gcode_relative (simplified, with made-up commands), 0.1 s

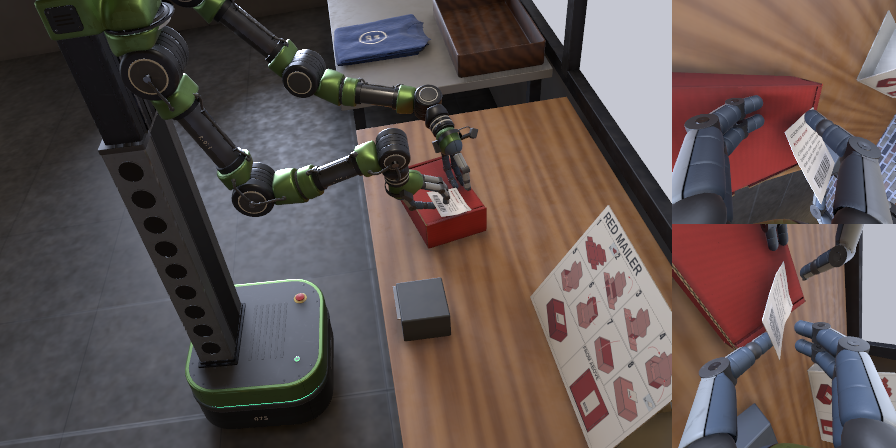R 639 -189 152, 66 19 -72, 74 -9 66, 22, tips 0 -20 145, 12 20 147, -12 19 147. L 715 -86 113, 22 -45 -86, 24 -83 50, 45, tips 0 32 145, 12 -31 147, -12 -30 147. Base. Camera 544 -1429 1235, -10 74 -67, 99 0 -15

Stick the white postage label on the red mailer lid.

T1 G91 G1 X0.0 Y0.0 Z0.0 A0.0 B0.0 C0.0 S23.2
T2 G91 G1 X0.0 Y0.0 Z0.0 A0.0 B0.0 C0.0 S56.2
